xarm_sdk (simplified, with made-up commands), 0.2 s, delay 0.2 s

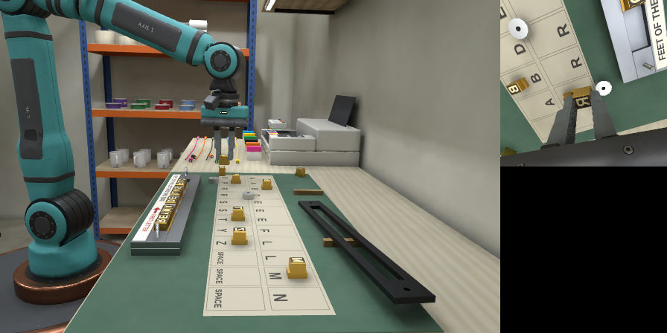R 539 9 88, 0 1 -100, -99 -12 0, 19. Camera 777 -855 263, -19 96 -22, 98 20 3
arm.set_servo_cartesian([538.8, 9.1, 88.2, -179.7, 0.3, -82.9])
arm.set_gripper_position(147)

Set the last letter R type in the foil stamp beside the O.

arm.set_servo_cartesian([463.1, -70.6, 70.1, -179.9, -0.2, -75.6])
arm.set_gripper_position(0)
